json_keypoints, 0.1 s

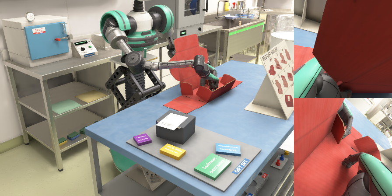R 569 -39 865, 1 1 -100, 4 100 1, 91, tips 15 -7 124, 24 99 125, 6 98 124, -10 41 64, -22 39 58. L 481 84 883, 9 -87 -48, -99 -11 1, 35, tips 15 -22 124, 23 -73 125, 6 -72 124, -10 -40 62, -21 -39 56. Base. Camera 1266 -1240 1424, -64 66 -39, 73 68 -3
{"right": {"points": [568.4, -40.3, 985.2, 567.2, -94.2, 864.5, 571.8, 16.5, 865.9], "thumb": [14.5, -7.3, 124.1], "index": [23.6, 98.8, 125.5], "middle": [5.8, 98.4, 123.8], "ring": [-9.9, 40.9, 64.4], "little": [-21.6, 39.3, 58.3]}, "left": {"points": [469.7, 189.1, 940.7, 453.6, 81.4, 883.2, 508.3, 87.4, 882.9], "thumb": [14.6, -22.3, 123.7], "index": [23.2, -72.9, 125.2], "middle": [5.8, -71.8, 124.5], "ring": [-10.2, -40.4, 62.0], "little": [-21.1, -39.4, 56.3]}, "base": [0.0, 0.0, 0.000]}

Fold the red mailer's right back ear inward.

{"right": {"points": [569.8, -43.7, 968.3, 566.4, -97.3, 848.0, 571.0, 11.2, 848.6], "thumb": [14.7, -4.1, 124.5], "index": [23.6, 99.1, 125.0], "middle": [5.9, 99.0, 125.1], "ring": [-10.0, 40.8, 64.2], "little": [-21.3, 39.4, 58.4]}, "left": {"points": [483.6, 186.6, 939.3, 460.9, 81.4, 882.8, 499.5, 80.4, 882.5], "thumb": [16.6, -34.9, 121.6], "index": [22.7, -65.9, 124.1], "middle": [5.8, -66.8, 123.4], "ring": [-10.3, -41.0, 61.2], "little": [-21.2, -40.5, 55.7]}, "base": [-0.1, 0.1, 0.000]}
